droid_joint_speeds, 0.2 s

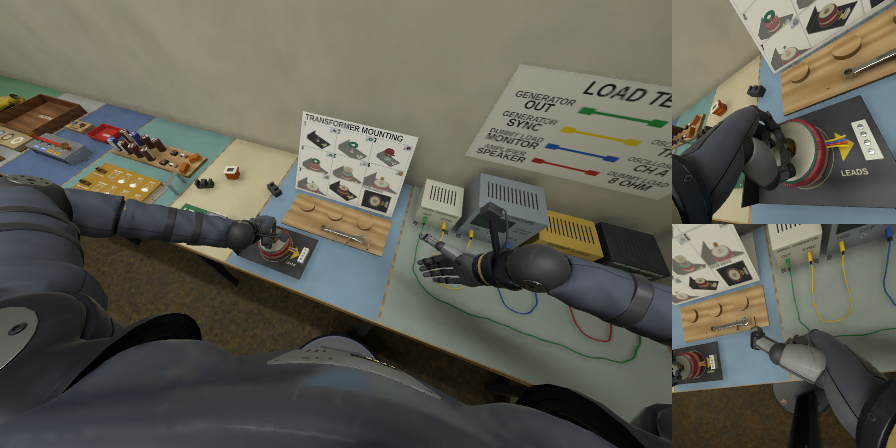R joints 53 75 -82 139 58 -52 125, 342 -149 228, -14 80 -58, 60 -40 -70, 30, tips 86 61 87, 21 106 124, 4 107 125, -13 107 121, -29 103 103. L joints 70 59 -122 112 10 -50 103, 443 287 63, -3 0 -100, -99 -10 3, 8, tips 17 -31 106, 18 -63 108, 7 -44 74, -10 -40 66, -21 -39 60. Torso joints 855. Base. Head 10 57. Camera 118 13 733, 53 9 -84, 17 -99 0

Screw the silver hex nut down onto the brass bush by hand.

[0.00, 0.00, 0.00, 0.00, -0.01, -0.01, 0.01, 0.69, 0.000, 0.000, 0.000, 0.000, 0.000, 0.000, 0.000, 0.000, 0.000, 0.000, 0.000, 0.000, 0.000, 0.000, 0.000, -0.44, -0.47, 0.65, -0.07, 0.74, -1.69, 1.26, 0.92, 0.000, 0.000, 0.000, 0.000, 0.000, 0.000, 0.000, 0.000, 0.000, 0.000, 0.000, 0.000, 0.000, 0.000, 0.000, 0.000, 0.000, 0.000, 0.00, 0.00, 0.00]
